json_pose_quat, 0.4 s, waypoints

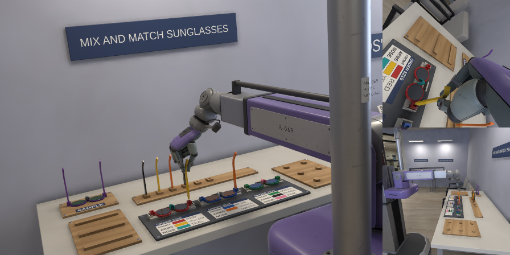R 667 155 132, 13 -5 -99, 22 97 -2, 0, tips 15 40 121, 17 53 120, 7 32 71, -7 29 64, -17 31 56. Base. Camera -443 560 534, 91 -36 -22, -39 -92 -10
{"arm": {"position": [0.667, 0.155, 0.132], "rotation": [0.066, 0.110, 0.992, -0.020], "gripper": 0.000, "thumb": [0.015, 0.040, 0.121], "index": [0.017, 0.053, 0.120], "middle": [0.007, 0.032, 0.071], "ring": [-0.007, 0.029, 0.064], "little": [-0.017, 0.031, 0.056]}, "base": [0.000, 0.000, 0.000]}

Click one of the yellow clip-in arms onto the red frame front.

{"arm": {"position": [0.668, 0.153, 0.126], "rotation": [0.066, 0.110, 0.992, -0.019], "thumb": [0.022, 0.067, 0.106], "index": [0.022, 0.029, 0.108], "middle": [0.007, 0.032, 0.070], "ring": [-0.008, 0.029, 0.063], "little": [-0.016, 0.031, 0.057]}}
